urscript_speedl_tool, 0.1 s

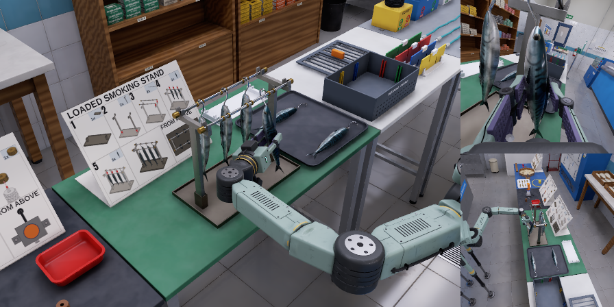R 93 778 1065, 45 10 89, 87 -28 -42, 39. Base. Camera 947, -2 61 79, 100 2 0

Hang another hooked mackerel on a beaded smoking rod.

speedl(in_tool([0.031, 0.030, 0.002, -0.28, 0.22, 0.39]), a=5)
rq_move(183)
set_base([0.000, 0.000, 0.00])
